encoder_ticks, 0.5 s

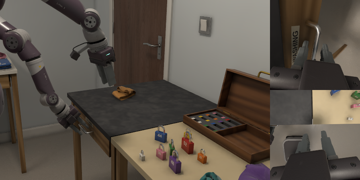R joints 17 9 19 94 7 41 -32, 486 -301 1049, 28 0 -96, 17 -98 5, 30. L joints -34 30 83 49 -127 27 67, 479 -1 733, 65 -1 -76, -76 0 -65, 32. Torso joints 681. Base. Camera 75 -1278 1363, 44 84 -31, 89 -46 2
2242,2155,2268,3122,2128,2518,1681,30,1656,2386,2991,2603,608,2350,2810,32,681,0,0,2048

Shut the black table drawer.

2240,2136,2306,3104,2125,2518,1694,44,1611,2208,2993,2810,644,2367,2835,37,683,0,0,2048
